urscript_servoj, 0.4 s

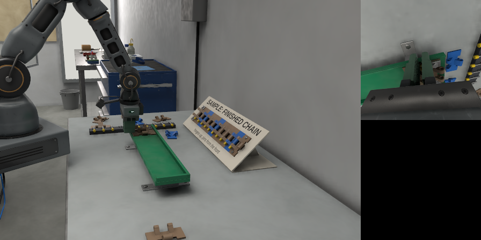R joints 19 30 124 19 27 -6, 418 -91 70, 6 13 -99, 48 86 14, 8. Torso joints 584. Base. Camera -300 -1019 459, 70 65 -29, 69 -72 2
servoj([0.3239, 0.5198, 2.1647, 0.3264, 0.4695, -0.1087])
rq_move(232)
set_torso([0.584])
set_base([0.000, 0.000, 0.0000])

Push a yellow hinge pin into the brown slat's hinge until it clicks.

servoj([0.3296, 0.5437, 2.1164, 0.3107, 0.4804, -0.0974])
rq_move(254)
